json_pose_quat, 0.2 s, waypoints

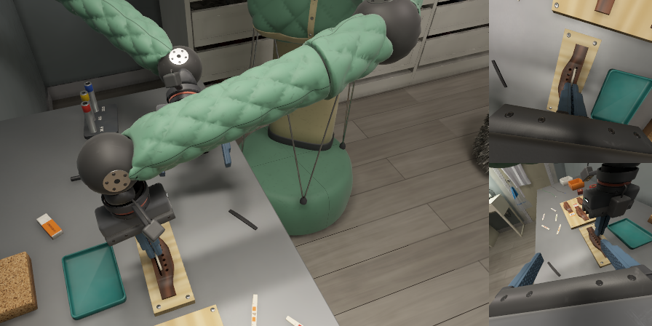R 843 -22 129, 78 46 -43, 51 -86 -1, 110. L 990 -42 54, -5 14 -99, 68 -72 -14, 2. Camera 1362 254 690, -68 -24 -69, -33 94 0
{"right": {"position": [0.843, -0.022, 0.129], "rotation": [0.143, -0.815, -0.221, -0.517], "gripper": 0.110}, "left": {"position": [0.990, -0.042, 0.054], "rotation": [0.075, -0.927, -0.368, -0.001], "gripper": 0.002}}

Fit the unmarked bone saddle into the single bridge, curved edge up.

{"left": {"position": [0.990, -0.042, 0.048], "rotation": [0.075, -0.927, -0.368, -0.003], "gripper": 0.000}}
